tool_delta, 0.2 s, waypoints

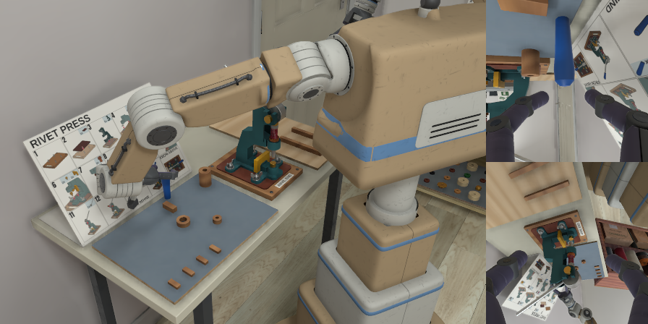R 274 530 1302, -39 89 -23, 52 0 -86, 89, tips 0 -53 146, 0 53 146. L -218 745 1065, 33 47 82, -93 0 37, 40, tips 0 28 146, 0 -29 147. Base. Camera 853, 0 56 83, 100 0 0

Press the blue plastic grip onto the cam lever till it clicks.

R500500500500500500501i500500500 L519498510500500500501t500500500i500499500 B500500500
